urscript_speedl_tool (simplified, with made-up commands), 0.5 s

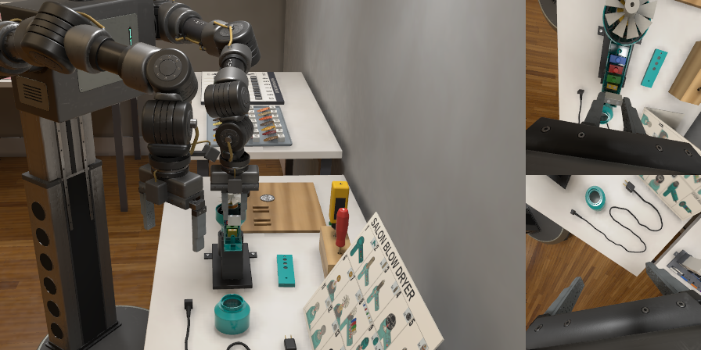R -146 552 921, 0 100 0, 80 0 -60, 110. L -51 696 1253, 0 100 0, 100 0 6, 30. Base. Camera 900, 1 43 90, 100 -2 0

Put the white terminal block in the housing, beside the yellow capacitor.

right: speedl(in_tool([0.000, 0.000, 0.000, 0.00, 0.00, 0.00]), a=5)
right: rq_move(0)
left: speedl(in_tool([-0.007, -0.006, 0.014, 0.00, -0.01, -0.03]), a=5)
left: rq_move(193)
set_base([0.000, 0.000, 0.000])
